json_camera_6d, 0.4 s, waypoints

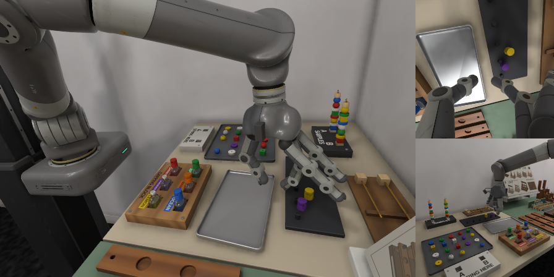R 146 87 491, 17 90 39, 82 9 -56, 27, tips 0 -26 176, 30 124 158, 0 24 178, -30 125 157. Base. Camera 391, -11 -90 -43
{"arm": {"position": [0.146, 0.087, 0.491], "rotation": [0.542, -0.416, 0.730, 0.824, 0.092, -0.560], "gripper": 0.027, "thumb": [0.000, -0.026, 0.176], "index": [0.030, 0.124, 0.158], "middle": [0.000, 0.024, 0.178], "ring": [-0.030, 0.125, 0.157]}, "base": [0.000, 0.000, 0.000]}

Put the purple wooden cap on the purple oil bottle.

{"arm": {"position": [0.195, 0.094, 0.475], "rotation": [0.013, -0.430, 0.903, 0.982, -0.163, -0.092], "gripper": 0.027, "thumb": [0.000, -0.026, 0.176], "index": [0.030, 0.125, 0.156], "middle": [0.000, 0.024, 0.178], "ring": [-0.030, 0.125, 0.157]}, "base": [0.000, 0.000, 0.000]}
